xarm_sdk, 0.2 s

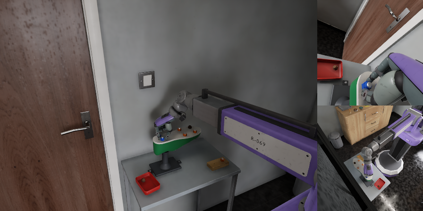R 709 115 205, -1 -1 -100, 52 85 -1, 0, tips 15 34 121, 16 62 122, 7 32 70, -8 29 64, -17 31 56. Base. Camera -52 488 755, 83 -39 -41, -43 -90 -2
arm.set_servo_cartesian([708.7, 115.4, 205.2, -179.2, -0.1, 148.6])
arm.set_gripper_position(0)
arm.move_thumb(14.9, 34.5, 121.4)
arm.move_index(16.0, 62.2, 122.2)
arm.move_middle(6.8, 32.1, 70.0)
arm.move_ring(-8.2, 28.8, 64.0)
arm.move_little(-17.2, 31.2, 56.2)
base.move(0.0, 0.0, 0.0)

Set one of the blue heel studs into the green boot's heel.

arm.set_servo_cartesian([707.6, 116.6, 204.5, -179.5, 0.3, 119.1])
arm.set_gripper_position(3)
arm.move_thumb(18.8, 50.3, 115.5)
arm.move_index(18.2, 47.5, 118.1)
arm.move_middle(6.7, 32.0, 69.9)
arm.move_ring(-8.5, 29.0, 62.6)
arm.move_little(-15.9, 31.5, 57.4)
base.move(0.1, -0.1, 0.0)
